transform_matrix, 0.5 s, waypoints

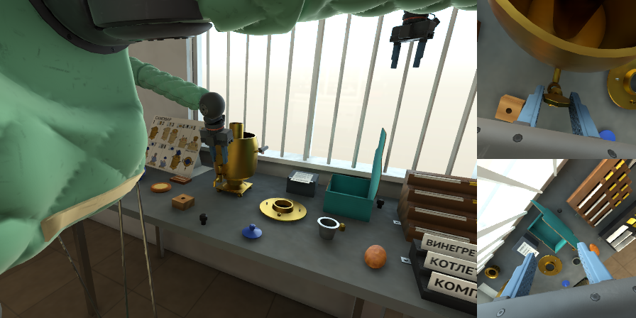R 883 -590 531, 0 0 -100, -57 -82 0, 60. L 608 -30 178, 26 0 -96, -1 -100 0, 36. Base. Camera -143 -465 437, 87 41 -28, 44 -90 3
right matrix: 0.822 -0.570 0.002 0.883 -0.570 -0.822 0.002 -0.590 0.000 -0.003 -1.000 0.531; gripper: 0.060
left matrix: 0.964 -0.012 0.264 0.608 -0.012 -1.000 -0.001 -0.030 0.264 -0.002 -0.964 0.178; gripper: 0.036
base: 0.000 0.000 0.000

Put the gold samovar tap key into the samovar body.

right matrix: 0.821 -0.570 0.002 0.882 -0.570 -0.821 0.003 -0.590 0.000 -0.003 -1.000 0.532
left matrix: 0.964 -0.011 0.265 0.608 -0.011 -1.000 -0.001 -0.030 0.265 -0.002 -0.964 0.165; gripper: 0.027
